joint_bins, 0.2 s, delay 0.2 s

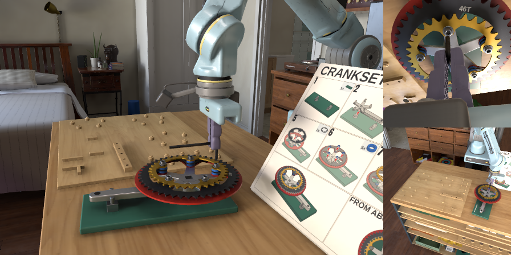R joints 2 48 34 95 -47 56 -145, 575 187 955, -1 1 -100, 8 100 1, 4. Torso joints 580. Base. Camera 822 714 1156, -34 -89 -29, -93 35 1

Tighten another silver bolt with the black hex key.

127 130 126 128 128 125 131 0 128 128 128 128
